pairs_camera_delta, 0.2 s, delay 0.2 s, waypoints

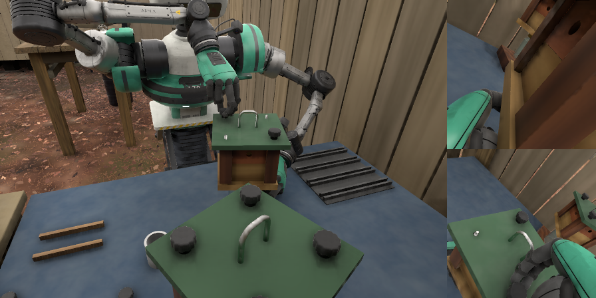R 4 -97 658, 1 85 52, 50 45 -74, 19, tips 14 29 124, 24 62 125, 7 63 125, -10 43 56, -22 42 51. L 64 102 719, -91 40 -10, -31 -49 82, 78, tips 15 1 125, 24 -92 125, 6 -92 125, -10 -42 56, -22 -42 51. Base. Camera 513, 0 -86 -51

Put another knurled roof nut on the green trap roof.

R: position x=-1 y=+1 z=-1 rotation rx=+0.0 ry=+46.7 rz=+28.7 grip=-15 thumb thumb_x=+4 thumb_y=+17 thumb_z=-5 index index_x=-2 index_y=-9 index_z=-3 middle middle_x=+0 middle_y=-7 middle_z=-3 ring ring_x=+0 ring_y=+0 ring_z=+0 little little_x=+1 little_y=-1 little_z=+1 | L: position x=+0 y=+0 z=+0 grip=-15 thumb thumb_x=+1 thumb_y=-36 thumb_z=-1 index index_x=-1 index_y=+20 index_z=+0 middle middle_x=+0 middle_y=+19 middle_z=-2 ring ring_x=+0 ring_y=+1 ring_z=+1 little little_x=+1 little_y=+0 little_z=+0 | base forward=+0 left=+0 turn_left=+0.0
